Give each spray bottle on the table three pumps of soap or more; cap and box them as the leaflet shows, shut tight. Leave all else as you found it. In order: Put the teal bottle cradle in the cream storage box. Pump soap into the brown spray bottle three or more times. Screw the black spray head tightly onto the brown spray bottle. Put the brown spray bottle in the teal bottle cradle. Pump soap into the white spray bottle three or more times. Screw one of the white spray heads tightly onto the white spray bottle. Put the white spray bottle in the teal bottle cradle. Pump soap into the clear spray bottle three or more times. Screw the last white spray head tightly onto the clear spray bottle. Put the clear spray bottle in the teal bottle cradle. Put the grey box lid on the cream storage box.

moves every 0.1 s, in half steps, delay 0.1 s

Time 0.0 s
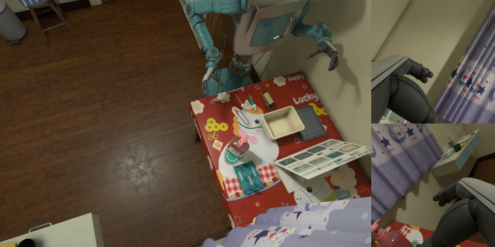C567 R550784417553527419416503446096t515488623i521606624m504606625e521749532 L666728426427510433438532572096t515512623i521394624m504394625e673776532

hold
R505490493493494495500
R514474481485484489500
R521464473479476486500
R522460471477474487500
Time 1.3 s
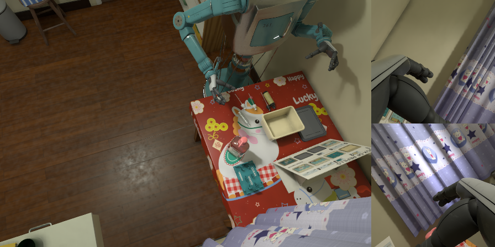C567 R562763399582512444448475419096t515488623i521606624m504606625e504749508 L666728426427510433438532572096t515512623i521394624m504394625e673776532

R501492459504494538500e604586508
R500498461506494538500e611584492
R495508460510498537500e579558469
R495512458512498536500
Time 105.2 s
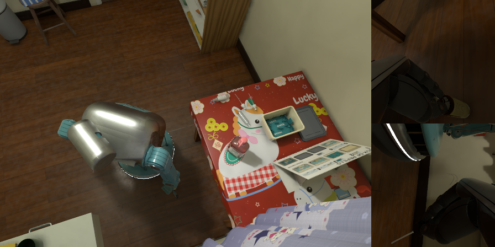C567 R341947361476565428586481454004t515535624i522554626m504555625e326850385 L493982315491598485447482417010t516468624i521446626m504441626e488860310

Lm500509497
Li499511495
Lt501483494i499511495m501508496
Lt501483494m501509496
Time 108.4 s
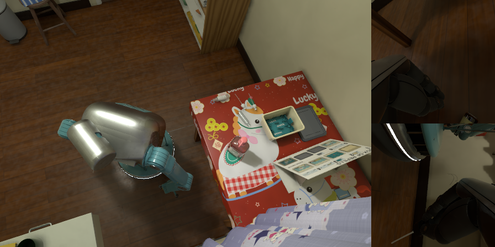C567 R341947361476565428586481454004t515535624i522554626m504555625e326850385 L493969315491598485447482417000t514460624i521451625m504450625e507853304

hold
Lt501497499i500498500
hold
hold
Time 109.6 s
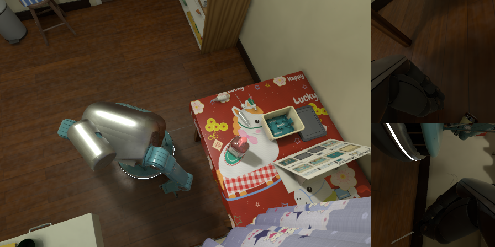C567 R341947361476565428586481454004t515535624i522554626m504555625e326850385 L493969315491598485447482417000t513461624i521452625m504450625e507853304

hold
hold
hold
hold
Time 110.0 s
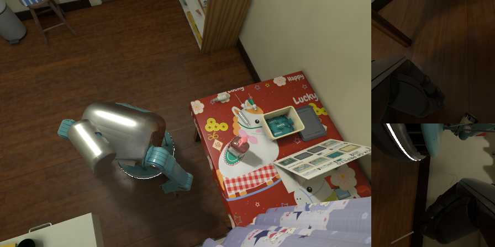C567 R341947361476565428586481454004t515535624i522554626m504555625e326850385 L493969315491598485447482417000t513461624i522452625m504450625e507853304

hold
hold
hold
Lt501497498
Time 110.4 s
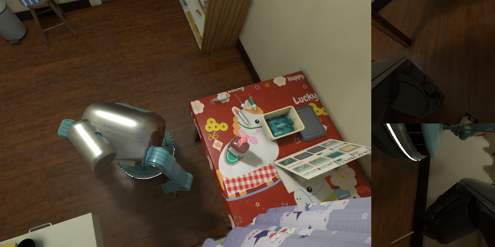C567 R341947361476565428586481454004t515535624i522554626m504555625e326850385 L493969315491598485447482417000t513461624i522452625m504450625e507853304

hold
Lt501496498
R502504500503492505500 L494498510504502491500t501499499i501493501m500498500
R504510499507482515500 L480496523509504478500t501508501i502486502m500489501
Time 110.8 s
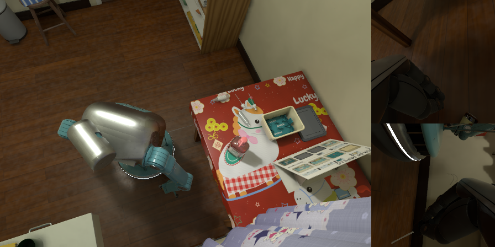C567 R341947361476565428586481454004t515535624i522554626m504555625e326850385 L493969315491598485447482417000t513461623i522453625m504450625e507853304

R504514499509474523500t502514496m501495498 L470494531516506468500t501517501i501477502m500482501
R506516501509472525500 L468494533517506464500t500519501i500478500m500480500
R506516499509472525500 L470494533517506464500t500513500
R506516499511472522500 L470494533517506464500i499493499
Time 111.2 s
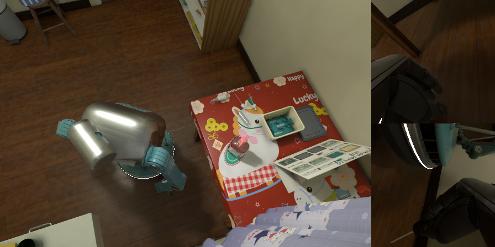C567 R342949360478566428595496468004t516535624i522554626m504555625e321848384 L489969321510599494442501418025t514474624i523433627m504435626e495858305

R508516498511470522500 L477494525513506473500
R506516499511470524500 L486496511t501500500
R506516499509472525500
R506516499509472523500t502515495 L500500500t501499500i499501499
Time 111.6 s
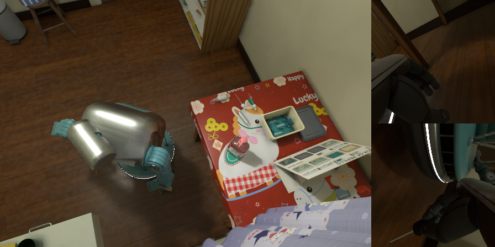C567 R344953360482568429598515489004t516535624i522554626m505555625e316845381 L485967326528596502441519421038t514480624i522427626m504428625e479861309

R508516498511472522500t502514495
R505514497511472524500 Li499501500
R506514499511472524500e490494490
R508516498511472522500t501515495i498489496m500494497
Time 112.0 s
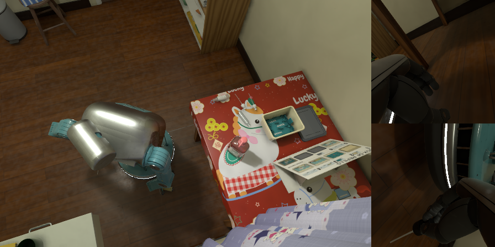C567 R345956360484570431594532510004t516536624i522554626m505555625e313844380 L485967326528596502441519421036t515479624i521428625m504428625e479861309

R508516498511472522500t501513495i498490496 L500500500
R508516498509472525500
R506512501509476521500t501514495
R504508499505484513500t501516495i499489496
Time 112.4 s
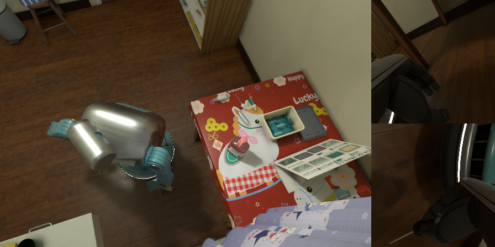C567 R346960360486573433583546532004t516535624i521555626m504555625e313844380 L485967326528596502441519421036t515479624i521428626m504428625e478861309

R502506498504490507500t501514495i499490496
R502506500504492507500t501513496
R507506496504492507500
R513506493501492506500e537506549
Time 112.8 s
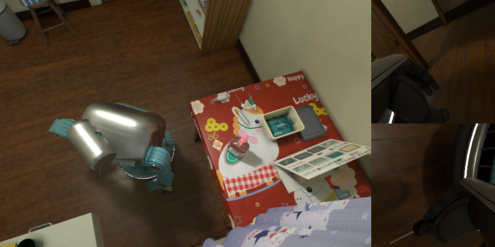C567 R347961359486574434576550541004t516536624i520555626m504555625e315844384 L485967326528596502441519421036t515479624i521428626m504428625e478861309

R505504497501492506500e555504566
R497506505504488511500
R495508505505482515500
R496512501507480521500t500514495i500490496e552512524
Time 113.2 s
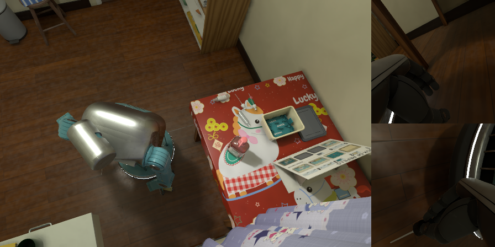C567 R349962359488575435570553548004t516535624i520555626m504555625e326845396 L485967326528596501441518421036t515479624i521428626m504428625e479861309

R502514498509478523500e545514511
R506516499509476525500e544516503
R505516497509472525500e538518494
R505516495509472525500t500513496i499491497e537518492
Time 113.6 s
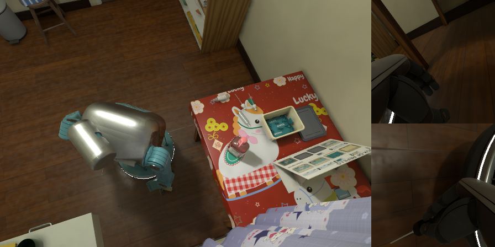C567 R349965360487577438553559561004t516536624i521554626m504555625e336847399 L485967326528596502441518421036t515479624i521428626m504428625e479861309

R505516497509472525500
R506514499509474523500t500514495i499490496
R503508497505484515500
Rt500513495i499491496
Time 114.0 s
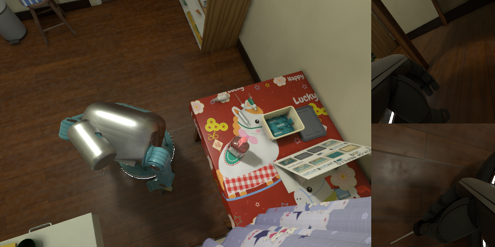C567 R350968359486579440528561574004t516536624i522554626m504555625e343851397 L485967326528596502441519421036t515479624i521428626m504428625e479862309

Rt500513496
hold
hold
B499499503
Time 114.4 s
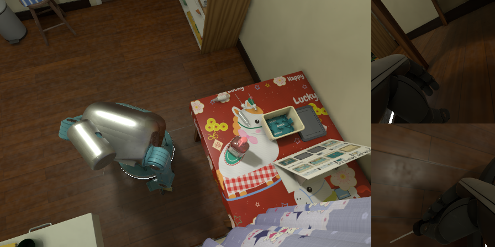C567 R350969359485579440525561575004t515535624i522554626m504555625e345852397 L485967326528596502441518421036t515479624i521428626m504428625e479862309

B497497510
B495495520
B493493529
B490491539
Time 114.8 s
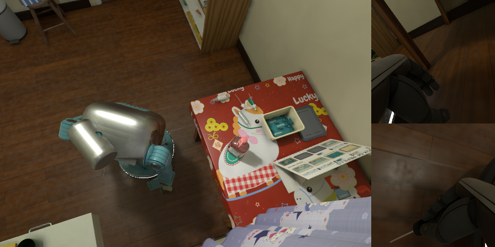C567 R351969358487579440523561576004t515535624i522554626m504555625e344852396 L486967330528596502444519420036t515479624i521428626m504428625e480862312

B488489548
B486487555
B485485562
B484484568
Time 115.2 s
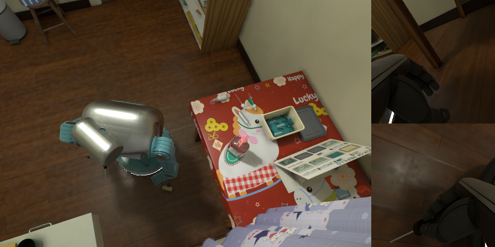C567 R352969353495579439512561578004t515535624i522554626m504555625e340852390 L490967344527596506455519412036t515479624i521428626m504428625e487862326

B483483572
B481482576
B481481578
B481480579
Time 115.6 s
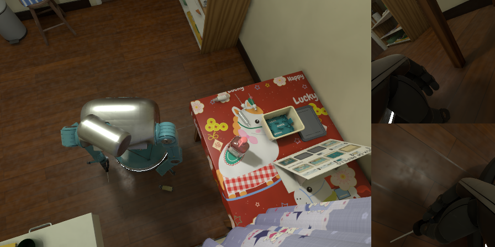C567 R355969346509579439495561579004t515535624i522554626m504555625e336852379 L492967367525596512476519405036t515479624i521428626m504428625e493862349

B481481579
B481481578
B482482575
B483483571
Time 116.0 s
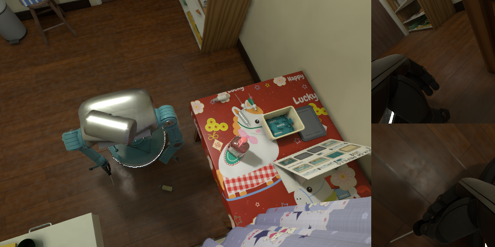C567 R361969340523579443476561575004t515535624i522554626m504555625e334852367 L488967393522596518499518402036t515479624i521428626m504428625e494861376

B484484566
B485486560
B487488552
B489490544
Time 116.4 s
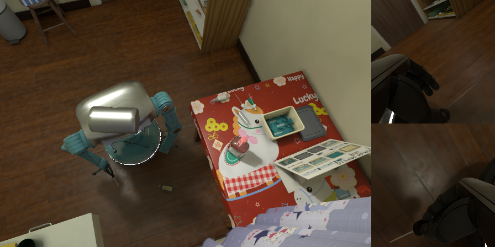C567 R366969335535579449461561569004t515535624i522554626m504555625e334852356 L480967413518596522519518404036t515479624i521428626m504428625e489862398

B491492536
B494494527
B496496517
B498498508
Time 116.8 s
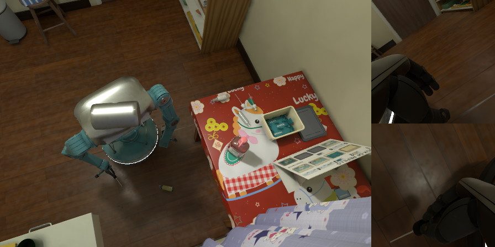C567 R370969333540579453453561564004t515535624i522554625m504555625e336852351 L474967424515596524530518406036t515479624i521428626m504428625e485861409

B500499507
B502498515
B503496528
B503494541
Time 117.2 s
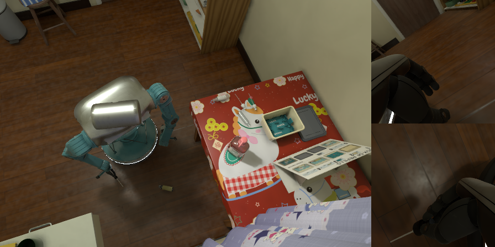C567 R372969332542579455451561562004t515535624i522554626m504555625e337852348 L473967426514596524533518408036t515479624i521428626m504428625e484862412

B504492552
B505491560
B506491567
B506490572
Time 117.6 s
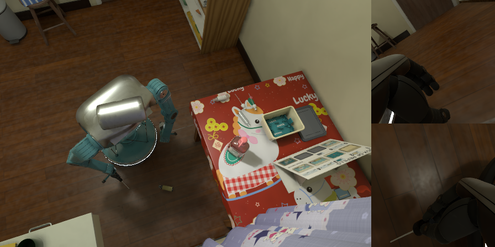C567 R383969326548579461443561554004t515535624i522554625m504555625e346852337 L469967434510596526547518414036t515479624i521428626m504428625e482862422

B507489575
B507489575
B507490574
B506490571
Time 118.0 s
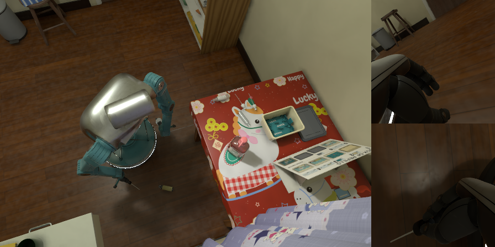C567 R401969320555579473432561540004t515535624i522554625m504555625e363852323 L460967445504596528565519426036t515479624i521428626m504428625e476862436

B506491565
B505492558
B504493549
B503495538
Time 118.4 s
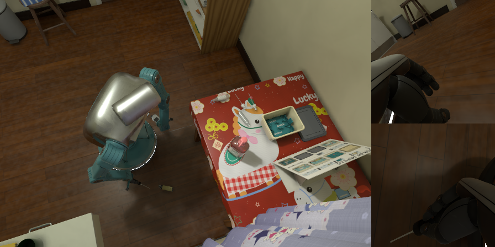C567 R418969319560579485425561525004t515535624i522554625m504555625e380852313 L451967453498596528579518441036t515479624i521428626m504428625e468862447

B502496526
B501498514
hold
hold
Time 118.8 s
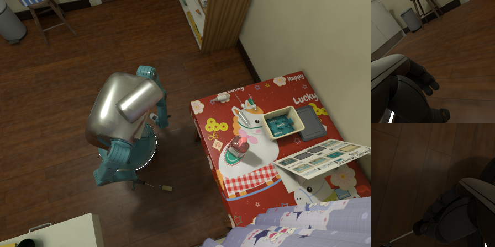C567 R425969319561579490423561519004t515535624i522554625m504555625e388852311 L447967456496596528583518448036t515479624i521428626m504428625e464862451

hold
hold
R505516503502498500500
R510534506502496500500
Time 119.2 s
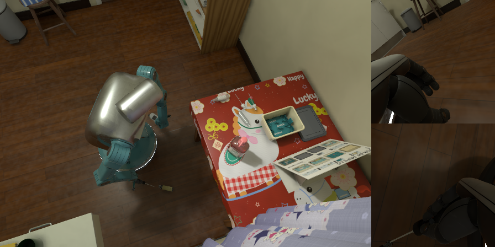C567 R425969319561579490423561519004t515535624i522554625m504555625e388852311 L447967456496596528583518448036t515479624i521428626m504428625e464862452

R513540505502496498500
R510536506502496498500t501516495m501493497
R508532507502496500500t501518494i498490496m501493496
R507528505t501519493i498489496m501492496
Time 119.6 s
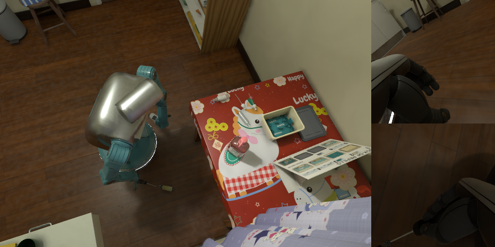C567 R428976321562578493424562517004t516535624i522554626m504555625e396856313 L447967456496596528583519448036t515479624i521428626m504428625e464862451

R508524500t501516494i499490496m500493496
R506518499t500513495i500491497
R504510499
Rt500513496i499491497
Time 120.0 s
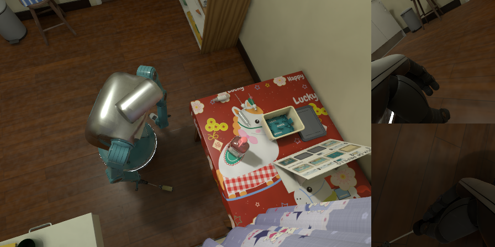C567 R429981321562578494424562517004t516536624i522555626m504556625e404859316 L447967456496596528583519448036t515479624i521428626m504428625e464862451

hold
hold
R504506499498500500500
R506512499498502502500
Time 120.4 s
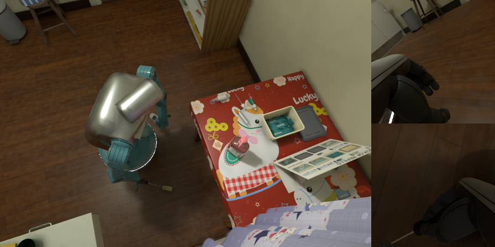C567 R429982321562578494423562517004t516536624i522554626m504555625e405859316 L447967456496596528583518448036t515479624i521428626m504428625e464862451

R510512500
R508510500
R510510500
R510508498
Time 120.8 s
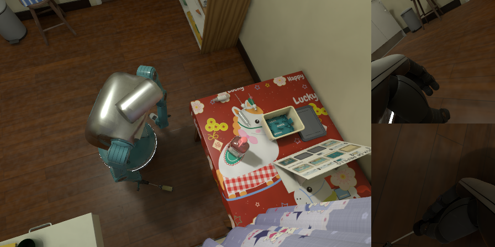C567 R431984321561579493423561517004t516536624i522554626m504555625e410861318 L447967456496596528583519448036t515479624i521428626m504428625e464862451

R508506498498500500500e520504500
R506502499e516502497
R503502497e510500498
Re504500499
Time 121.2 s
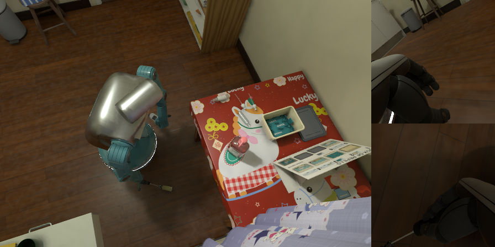C567 R433985320561579492423562517004t516536624i522554626m504555625e414862319 L447967456496596528583519448036t515479624i521428626m504428625e464862452

hold
hold
hold
R502498500
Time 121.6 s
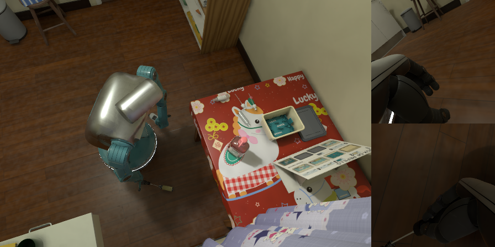C567 R433986320561579492423562517004t516536624i522554626m504555625e415862319 L447967456496596528583519448036t515479624i521428626m504428625e464862452

R504498499
R506496499500500498500
R508496500
R504494499
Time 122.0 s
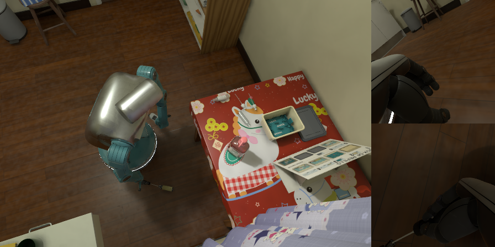C567 R434985320561579492423562517004t516536624i522554626m504555625e414862318 L447967456496596528583519448036t515479624i521428626m504428625e464862452

R504492499
R502488498
R504486499
R506484499
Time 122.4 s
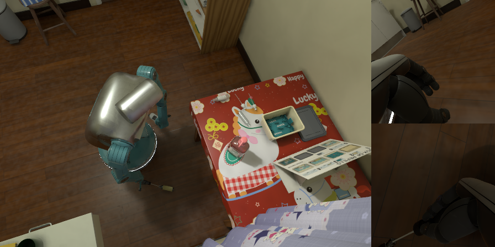C567 R434983320562578492423562517004t516536624i522554626m504555625e411861316 L447967456496596528583518448036t515479624i521428626m504428625e464862452

R506482501
R505480497
R506480499
R504488499
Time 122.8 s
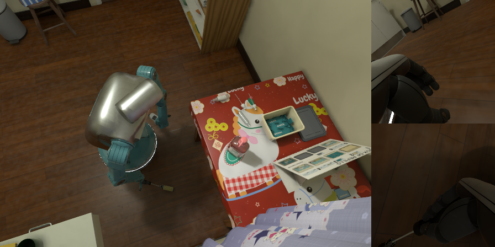C567 R436980320562578492423562516004t516536624i522554626m504555625e406859312 L447967456496596528583518448036t515479624i521428626m504428625e464862452

hold
hold
hold
hold
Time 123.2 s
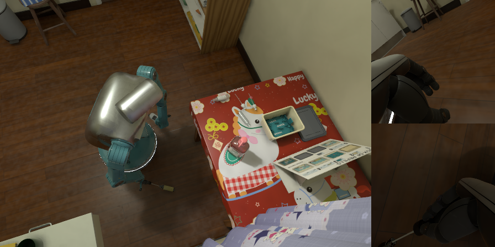C567 R436978320562578492423562517004t516536624i522554626m504555625e405858310 L447967456496596528583519448036t515479624i521428626m504428625e464862452

hold
hold
hold
hold
